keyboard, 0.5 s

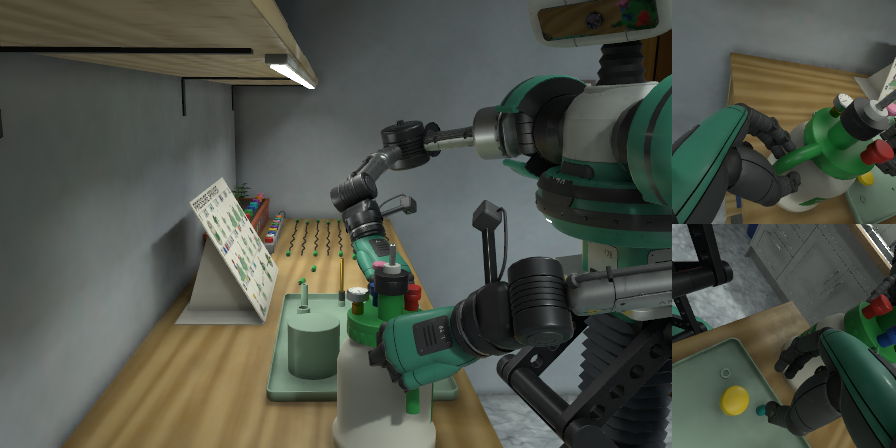R 94 351 944, 0 100 0, 46 0 -89, 34, tips 15 22 124, 24 71 125, 6 71 125, -10 40 66, -21 39 60. L 93 294 684, 8 58 81, 99 -16 2, 21, tips 15 -29 124, 24 -64 126, 6 -65 125, -10 -41 66, -21 -39 59. Base. Camera 474, 0 20 98, 100 -1 0

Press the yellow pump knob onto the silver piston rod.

R> d1 f39 w15 q5 x1 L> x1
